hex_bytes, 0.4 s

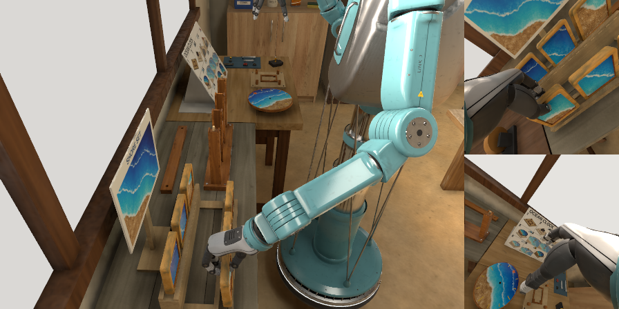R 142 368 1295, 0 100 0, -96 0 29, 96, tips 15 -12 123, 21 106 124, 4 106 125. L -19 648 428, -5 100 0, 100 5 -5, 9, tips 16 -35 124, 21 -59 126, 4 -60 125. Base. Camera 761, 0 62 79, 100 0 0

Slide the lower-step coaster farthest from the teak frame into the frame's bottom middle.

80080080080080080000080080080080080080080080080085F7BD3F4800800800FFF7F77F67F3800800800800800800800800800
